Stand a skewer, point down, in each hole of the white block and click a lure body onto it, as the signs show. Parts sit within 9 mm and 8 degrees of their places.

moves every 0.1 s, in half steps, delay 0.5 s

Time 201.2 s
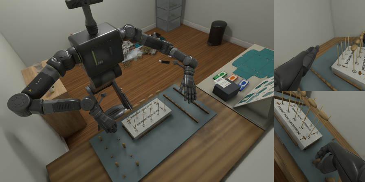C547 R443707369500600500584500445008t516535624i524557625m507559625r490540563l479539557e347641368 L549692411458584464489534593029t556396574i527357597m504347602r482355597l460377585e539673521

R550394518500494500500t501508498r500501497l500501498
R556392520500492500500
R558396520500492500500
R564402523500492500500t500508498r499501499l500501499e579450482
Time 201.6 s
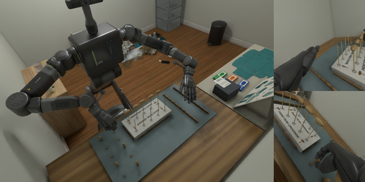C547 R445697370500600500584500446008t515535624i524556625m506559626r491540560l479539554e347637367 L549692411458584464489534593029t556396574i527357597m504347602r482355597l460377585e539673521

R576416528498492500500e591448483
R591434533498492500500e605458488 Le504494504
R603460536500492500500r500501499l500501499
R609480538500492500500
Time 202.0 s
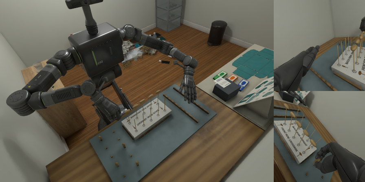C547 R456676373500600500587500450007t516535624i524556625m506559626r491541557l479540552e358630363 L549692411458584465489534593029t556396574i527357597m504347602r482355597l460377585e539673521

R611496540500494498500t500508497m500494497r500501499
R611502540500494498500t500509497m500493497
R609506540500492498500t500510496i499497498
R607506540498492498500t500511496i499496498
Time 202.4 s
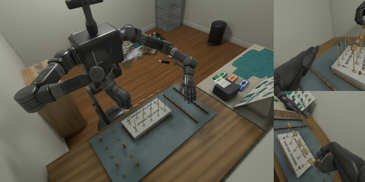C547 R474662379500600499589500455007t516536624i523555625m506559626r490542556l478542551e379621360 L549692412458584465489534593029t556396574i527357597m504347602r482355597l460377585e540673522

R611506540498492498500
R611506540500494498500
R593510533500494498500m500492497
R564514523
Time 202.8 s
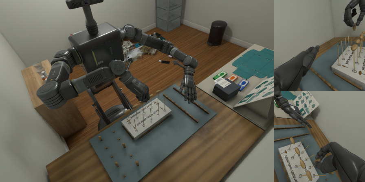C547 R497662387500600499592500460006t516536624i523555625m506559625r490543556l478542551e403620363 L549692411458584465489534593029t556396574i527357597m504347602r482355597l460377585e540673522

R535514509 L496496500
R514510503500498498500t499508498i500498500m500493497
R504504502t499506498i500499500m500494497
R500500502500500498500
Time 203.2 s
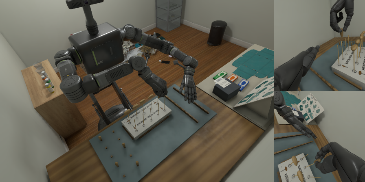C547 R519664395499600499594500465006t516536624i523555624m506559625r490543556l478542551e423621372 L549692412458584464489534593029t556396574i527357597m504347602r482355597l460377585e540673522

Rt499507498
hold
hold
hold
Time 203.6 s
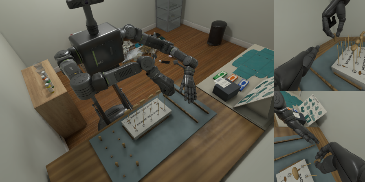C547 R525667396500600499594500466007t516536624i524555625m506559626r490543556l478542551e428623375 L549692412458584465489534593029t556396574i527357597m504347602r482355597l460377585e540673522

hold
R496498498
R494496498
hold
hold
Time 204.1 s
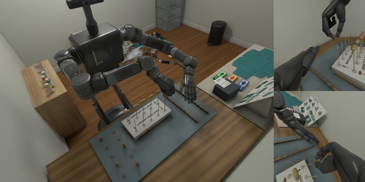C547 R525667397501600499594499466007t515535624i523555625m506559625r490543556l478542551e428623375 L549692412458584464489534593029t556396574i527357597m504347602r482355597l460377585e540673522

hold
R495502508498500500500
R493508515494500498500
R491510517
R493508513496500498500
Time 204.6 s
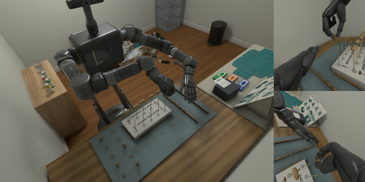C547 R525667396501600499594499466007t515535624i523555625m506559625r490543556l478542551e428623374 L549692412458584464489534593029t556396574i527357597m504347602r482355597l460377585e540673522

R494506506
R496506504498500500500
R496506502
R496506500
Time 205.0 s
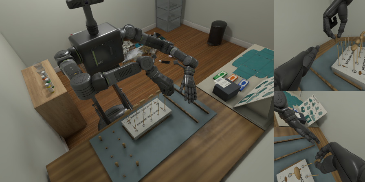C547 R524668399501600496594498466007t515535624i523555625m506559625r490543556l478542551e428623375 L549692412458584464489534593029t556396574i527357597m504347602r482355597l460377585e540673522

R496506500
R498506498
R502504494
R505500492
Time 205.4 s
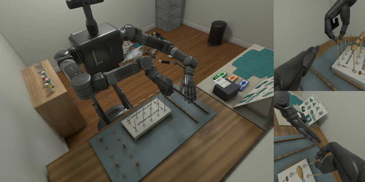C547 R524670399501600495594497466007t515535624i523555625m506559625r490543556l478542551e428623375 L549692412458584464489534593029t556396574i527357597m504347602r482355597l460377585e540673522

R504498494
R500498498
hold
hold
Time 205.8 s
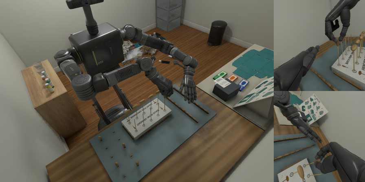C547 R524671399501600495594497466007t515535624i523555625m506559625r490543556l478542551e428624375 L549692412458584464489534593029t556396574i527357597m504347602r482355597l460377585e540673522

Rt499504499i500499500m500497499
R496496500t500501500i500499500m500499500
Rt500499500i500501500m500501500
Rt500498500i500502500m500502500
Rt500498500i500503500m500502500
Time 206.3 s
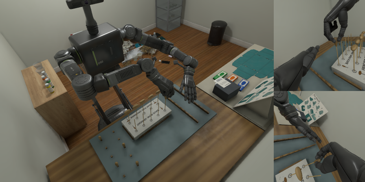C547 R525672398501600495594497466007t515535624i523555625m506559625r490543556l478542551e428624375 L549692412458584464489534593029t556396574i527357597m504347602r482355597l460377585e540673522

R498496500t500497500i500504500m500503500
R498494500t500492500i500511500m500508500r500500503l500498503
R498490500t500487500i500516500m500513499r500499503l500499503
R496478500r500498507l501498505
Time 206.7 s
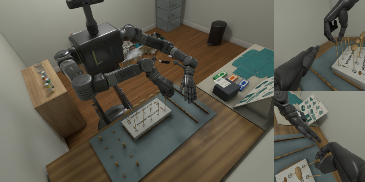C547 R525671398501600495594497466010t515534624i524556625m506561626r490543556l478542551e428624375 L549692412458584464489534593029t556396574i527357597m504347602r482355597l460377585e540673522

R492468499m500506500r500499504l501499503
R475466482500502500500
R451474462500504500500r500500502l500500502
R427486439502506500500
